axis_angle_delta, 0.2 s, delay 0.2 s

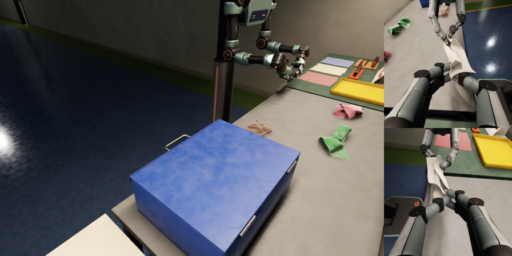R 436 -71 943, 9 77 -64, 98 3 17, 0, tips 0 -5 145, 12 5 148, -12 2 146. L 427 34 933, 11 -83 -54, -98 -2 -17, 0, tips 0 15 142, 12 3 144, -12 5 144. Base. Camera 920 -1547 1458, -57 63 -54, 74 67 0

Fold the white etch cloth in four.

right position: 5.8 0.1 -2.7; rotation: 0.09 -0.99 -0.10 1.6; thumb: 0.0 1.7 -0.9; index: 0.0 -1.7 -0.9; middle: 0.0 -1.2 -0.6
left position: 5.4 0.1 -2.3; rotation: 0.26 -0.96 -0.05 1.3; thumb: 0.0 -2.2 -1.2; index: 0.0 1.9 -1.1; middle: 0.0 1.7 -1.0
base: 0.0 0.0 0.0
